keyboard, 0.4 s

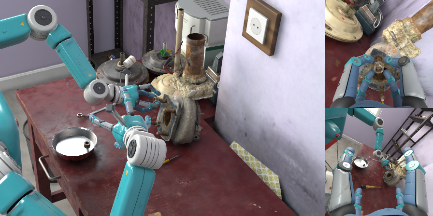R -65 850 1079, -32 29 90, 94 19 27, 126, tips 0 -73 123, 72 0 123, 0 72 123, -72 0 123. L 27 1099 1506, 92 29 25, 25 -95 20, 34, tips 0 24 123, 24 0 123, 0 -24 123, -24 0 123. Camera 1227, 3 60 80, 100 -5 0

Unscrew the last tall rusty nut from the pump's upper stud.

L> i18 e6 j5 x16 thumb 0 -5 0 index -4 0 0 middle 0 4 0 ring 4 0 0
